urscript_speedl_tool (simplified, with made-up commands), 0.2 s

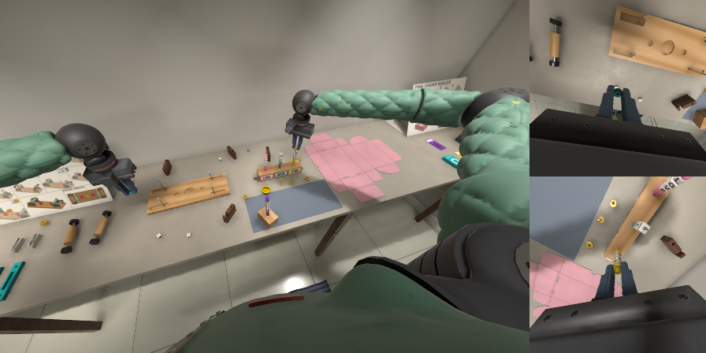R 150 527 639, 0 100 0, -89 0 45, 13. L -458 489 356, 0 100 0, 95 0 30, 14. Base. Head -17 49. Camera 695, 0 76 65, 100 0 0

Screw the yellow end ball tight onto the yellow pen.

right: speedl(in_tool([-0.001, -0.002, -0.001, 0.00, 0.01, 0.65]), a=5)
right: rq_move(239)
left: speedl(in_tool([0.000, 0.000, 0.000, 0.00, 0.00, 0.00]), a=5)
left: rq_move(234)
set_base([0.000, 0.000, 0.00])
set_head([0.00, 0.00])
